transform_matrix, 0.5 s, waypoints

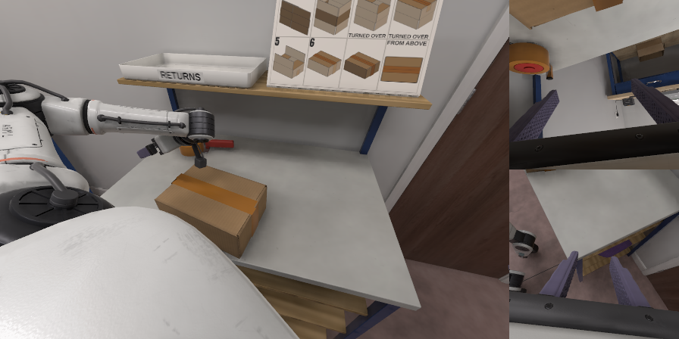R 561 -113 986, 0 61 -79, 100 -1 0, 56. L 260 674 965, -18 84 -50, -98 -21 0, 128. Base. Head 49 39. Camera 127 64 1302, 51 58 -63, 75 -66 0
right matrix: 0.007 1.000 0.005 0.561 0.789 -0.009 0.614 -0.113 0.614 -0.001 -0.789 0.986; gripper: 0.056
left matrix: 0.105 -0.978 -0.182 0.260 -0.494 -0.210 0.844 0.674 -0.863 0.002 -0.505 0.965; gripper: 0.128
base: 0.000 0.000 0.000
head: 0.848 0.681

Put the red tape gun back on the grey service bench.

done
